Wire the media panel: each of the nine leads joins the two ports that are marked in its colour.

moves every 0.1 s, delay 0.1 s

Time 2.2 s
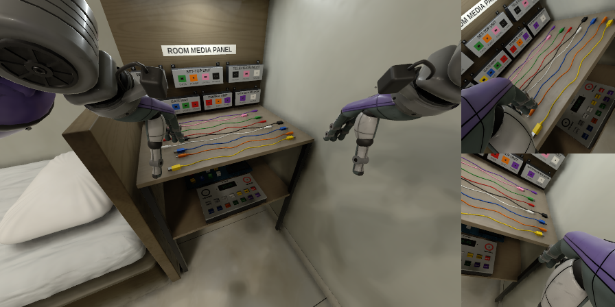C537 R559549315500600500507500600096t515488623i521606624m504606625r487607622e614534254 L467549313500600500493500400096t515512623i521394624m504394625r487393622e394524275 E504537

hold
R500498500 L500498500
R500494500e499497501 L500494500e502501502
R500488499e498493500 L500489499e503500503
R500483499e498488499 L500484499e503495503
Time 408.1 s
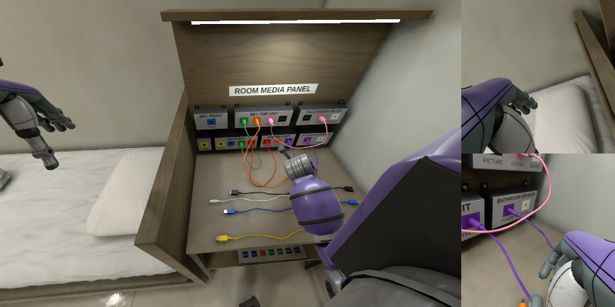C546 R569632351494593537594492534014t517527606i517567608m506544574r490540566e563607251 L419548302500600500545500411096t515512623i521394624m504394625r487393622e385538233 E473546

R492503501503520503500e490501515
R492503501503520503500e491500516
R492504501503520502500e490500516
R492504501504520501500e484500515
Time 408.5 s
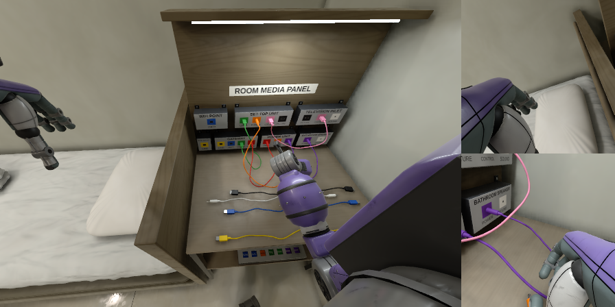C546 R566633352503590543600496502014t517527606i517567608m506544574r490540566e558608259 L419548302500600500545500411096t515512623i521394624m504394625r487393622e385538233 E473546

R491504500504520500500
R491504499503520500500
R491505498503519500500
R491505498503518499500
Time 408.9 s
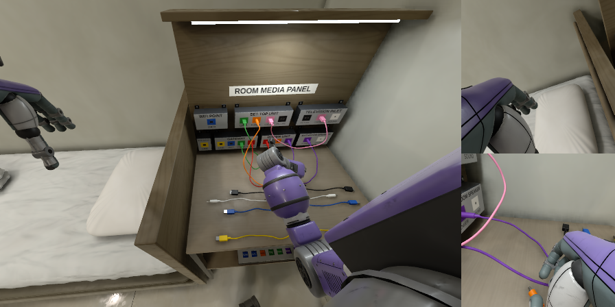C546 R563635352514588545597496477014t517527606i517568608m506544574r490540566e551608263 L419548302500600500545500411096t515512623i521394624m504394625r487393622e385538233 E473546

R494503498502512499500
hold
R500500500500501500500
hold
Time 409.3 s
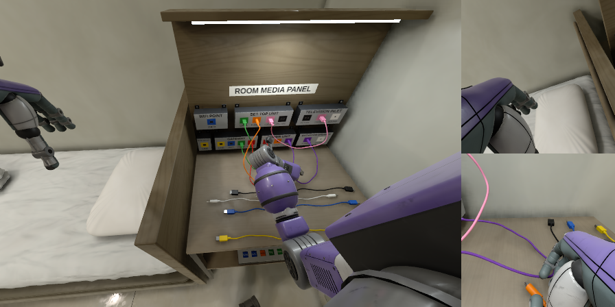C546 R562636351521587545593496464014t517527606i517568608m506544574r490540566e544607266 L419548302500600500545500411096t515512623i521394624m504394625r487393622e385538233 E473546

hold
R497503498501508499500
R494506496502516498500
R492508495503520497500
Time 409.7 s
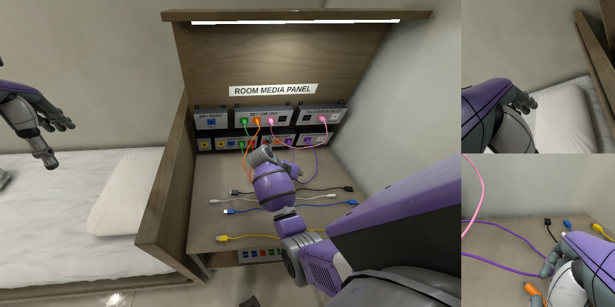C546 R560637350527586544589496454014t517527606i517568608m506544574r490540566e540607269 L419548302500600500545500411096t515512623i521394624m504394625r487393622e385538233 E473546

R494509495503519497500
R496512496502514498500
R498513497501508499500
R499509498
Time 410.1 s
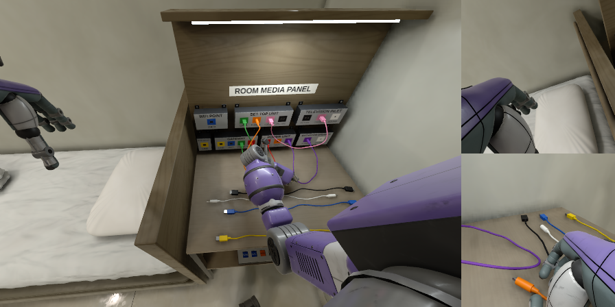C546 R559641349538584540577495437014t517527606i517568608m506544574r490540566e534605273 L419548302500600500545500411096t515512623i521394624m504394625r487393622e385538233 E473546

hold
hold
R508500503499506500500i500499500
R515500505499511500500
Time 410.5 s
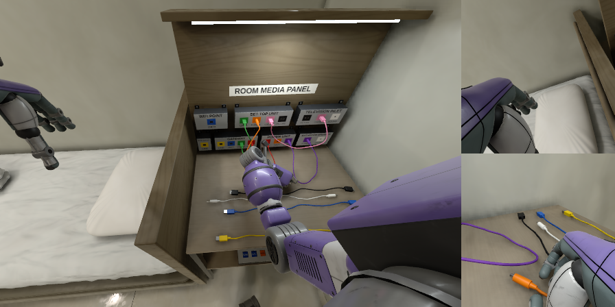C546 R559642348538584539577495436014t517527606i517567608m506544574r490540566e534605273 L419548302500600500545500411096t515512623i521394624m504394625r487393622e385538233 E473546

R516504507500509500500
R510510505500504500500
R505510503
R501507501
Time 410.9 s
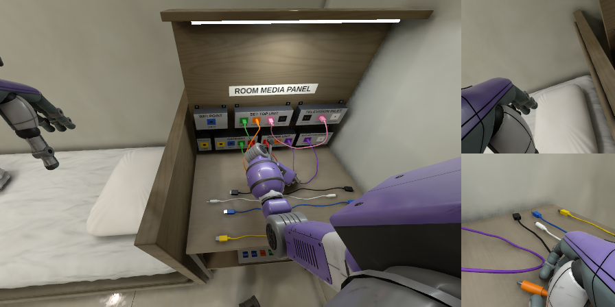C546 R565645350542584534569494428013t517527606i517567608m506544574r490540566e535602279 L419548302500600500545500411096t515512623i521394624m504394625r487393622e385538233 E473546

R500504501
hold
R500502500t499500501
hold
Rt499502501i500497500
Rt500504501i501495500
Ri501495500
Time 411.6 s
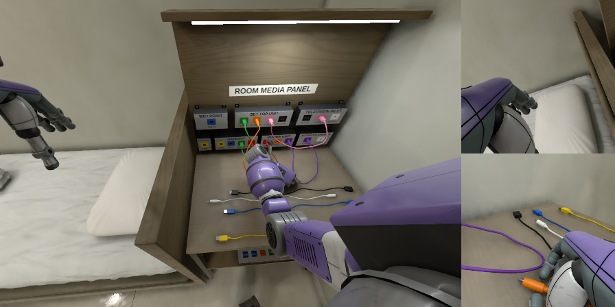C546 R565646351542584535570495428012t518528606i517566608m506544574r490540566e535602279 L419548302500600500545500411096t515512623i521394624m504394625r487393622e385538233 E473546

Ri500495500
Rt499502500i500495500
Rt499502500i500495500
Rt499502501i501495500
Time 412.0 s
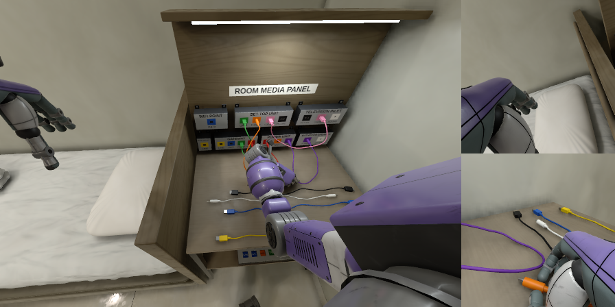C546 R565646351542584535570495428005t519532606i518560608m506544574r490540566e534602279 L419548302500600500545500411096t515512623i521394624m504394625r487393622e385538233 E473546

Rt499503501i501495500
Rt499501500i500499499
Rt500505497i501494496m500500499r500500499
Rt500512494i502488493m500500497r500500497
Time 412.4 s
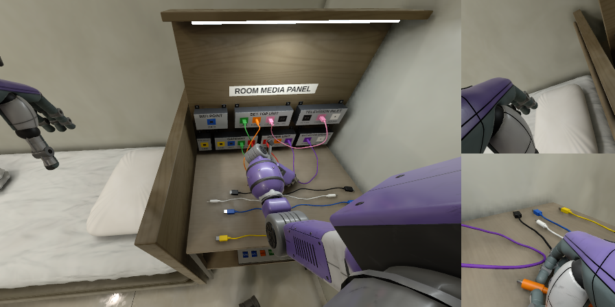C546 R565646351542584535570495428002t519533607i519557609m506544574r490540566e535602279 L419548302500600500545500411096t515512623i521394624m504394625r487393622e385538233 E473546

Rt501516492i503485491
Rm500500497r500500497
Ri503485490m500500497r500500497
Rm500500497
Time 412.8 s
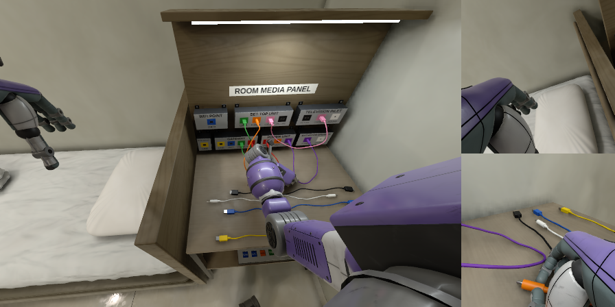C546 R565646351542584535569495428000t519535606i519556608m506544570r490540562e535602279 L419548302500600500545500411096t515512623i521394624m504394625r487393622e385538233 E473546

Rm500500497r500500497
hold
R500500499t502518490i504482488m500500497r500501497
R500494498500497500500t502522487i505479485m500500497
R500488496500494500500t502521487m500500497r500501498e508506488
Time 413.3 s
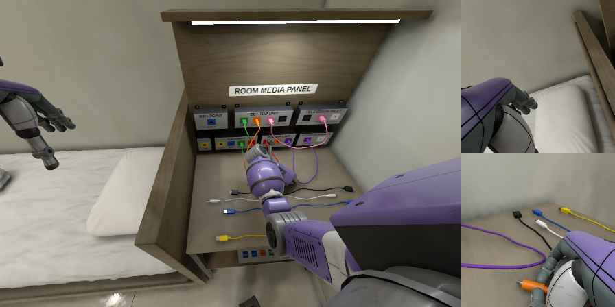C546 R565646351542584535570494428000t518535606i519556608m506544566r490541558e535602279 L419548302500600500545500411096t515512623i521394624m504394625r487393622e385538233 E473546

R500484495500490501500t502517490i504483488m500500497r500501498
R499484495500487501500t501513493i503486492r500501498
R499485496501485501500t501512494i503488493m500501498r500501499
R499488496501483501500r500502499
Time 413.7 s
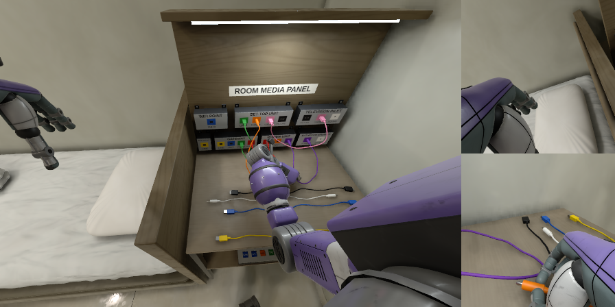C546 R564639349536584541580495440000t518535606i519555609m506544563r490542556e538605273 L419548302500600500545500411096t515512623i521394624m504394625r487393622e385538233 E473546

R499490498500483501500r500501500
R498490499500483500500
R498491501501484500500
R499492501501484501500
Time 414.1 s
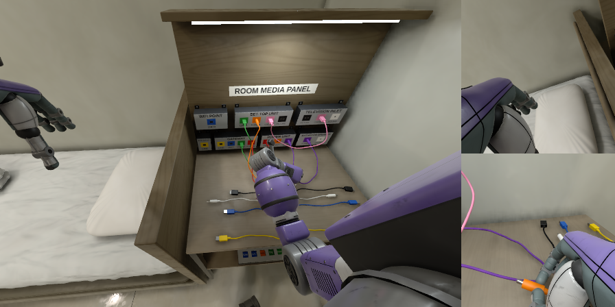C546 R563635349524584548592497460000t518535606i518555609m506545562r490543555e544608264 L419548302500600500545500411096t515512623i521394624m504394625r487393622e385538233 E473546

R498492503501484501500
R498492506500483501500e521500491
R498494509500484501500e526498496
R499495512501484501500e525497499
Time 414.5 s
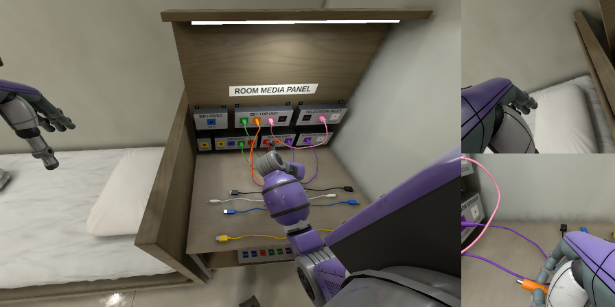C546 R562632351511584553599498483000t517535606i518555609m506545562r490543555e551609259 L419548302500600500545500411096t515512623i521394624m504394625r487393622e385538233 E473546

R498496518501484501500e519497504
R498497524500485501500e514496510
R498497531500489501500e507495520
R498498536500493501500t502513493i503487492m500500501e502493527
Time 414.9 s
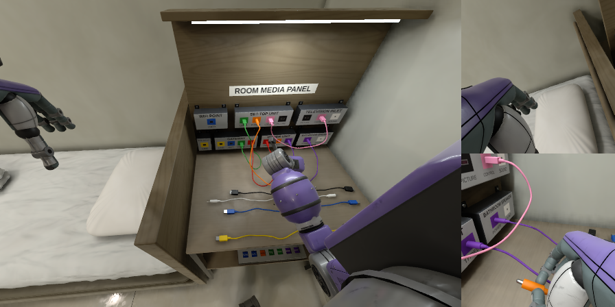C546 R561630359498584554600499504000t517535606i519555609m506545562r490543555e559607260 L419548302500600500545500411096t515512623i521394624m504394625r487393622e385538233 E473546

R498500538t502515492i503485490
R498499538501499500500t502517490i504483488
R497499535t502520488i504481486
R498499530t503522486i505479484
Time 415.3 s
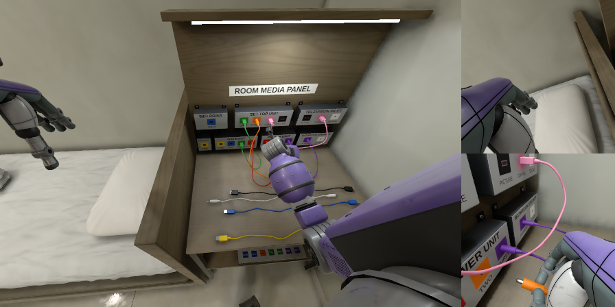C546 R559630376496584555600500508000t517535606i519555609m506545563r490543555e556603275 L419548302500600500545500411096t515512623i521394624m504394625r487393622e385538233 E473546

R498500523500500500500t503524484i505478482
R499500518t504522486i505479484
R499500509t503520488i504481486m500500499
Rt502516491i503484489m500501499r500501499
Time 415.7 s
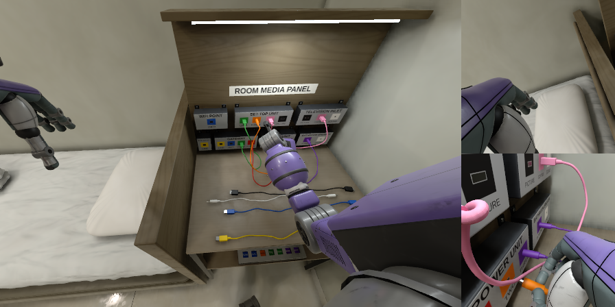C546 R559630383496584555600500508000t518535607i519555609m506545563r490543555e554600282 L419548302500600500545500411096t515512623i521394624m504394625r487393622e385538233 E473546

R500500500t501512494i503488493
hold
Rr500499500
hold
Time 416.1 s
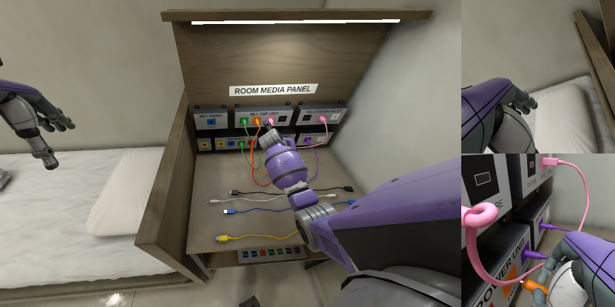C546 R559630383496584555600500508000t517535607i518555609m506546562r490544555e554601282 L419548302500600500545500411096t515512623i521394624m504394625r487393622e385538233 E473546

hold
hold
hold
R500500501494500500500
R500500502489500500500
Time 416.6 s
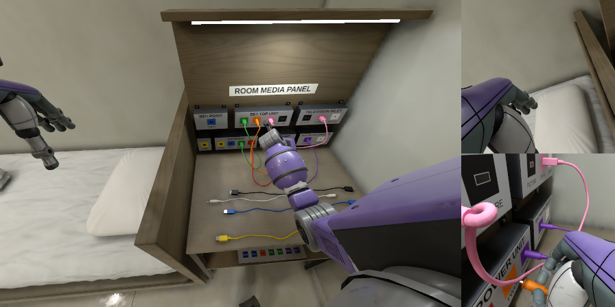C546 R559630383496584554600500509000t517535607i518555609m506546562r490543555e554601282 L419548302500600500545500411096t515512623i521394624m504394625r487393622e385538233 E473546

R500500504488500499500t502513492i503486491m500499501r500500501
R500501504490500499500t502512493i503487492
R500500504
R500499502498500500500
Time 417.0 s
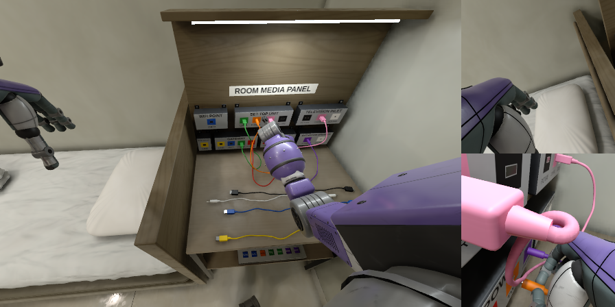C546 R559630385496591541600500508000t518535607i518555609m506545563r490543556e552597289 L419548302500600500545500411096t515512623i521394624m504394625r487393622e385538233 E473546

hold
hold
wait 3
R500500501501500499500
R500500502502500498500
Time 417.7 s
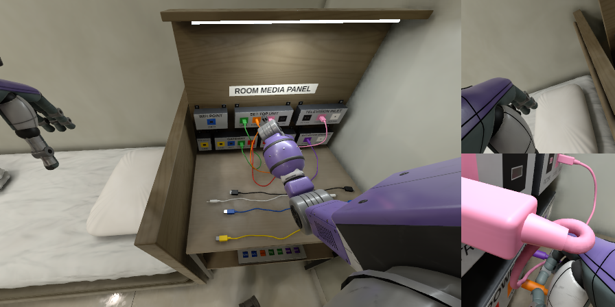C546 R559630385497591541600500508000t518535607i519555609m506545563r490543556e551596290 L419548302500600500545500411096t515512623i521394624m504394625r487393622e385538233 E473546

R500500502502500498500
hold
R500500502
R500500503
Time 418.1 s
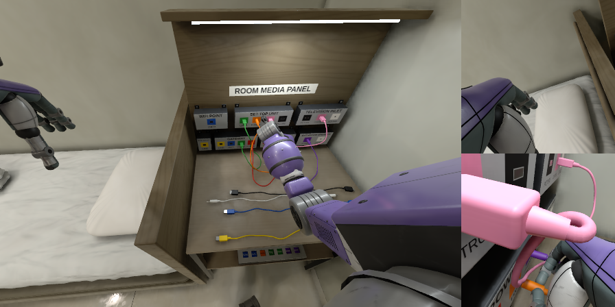C546 R559630385498591542600498508000t518535607i518555609m506545563r490543556e551597289 L419548302500600500545500411096t515512623i521394624m504394625r487393622e385538233 E473546

R500500504
R499500504t501513493i503486491
Rt502516491i504484489
Rt503518490i504482488
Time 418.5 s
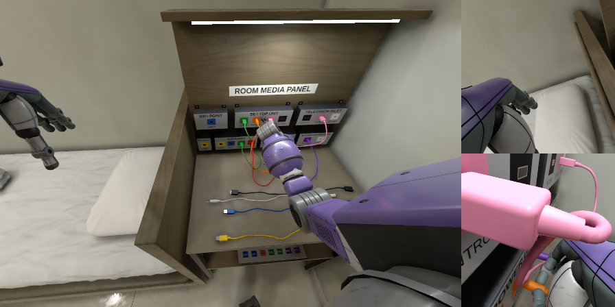C546 R559630386498591542600498508000t517535607i519555609m506545563r490543556e551596290 L419548302500600500545500411096t515512623i521394624m504394625r487393622e385538233 E473546

Rt503520488i504481486
Rt503522486i505479484
Rt504524484i506477482
R499498503
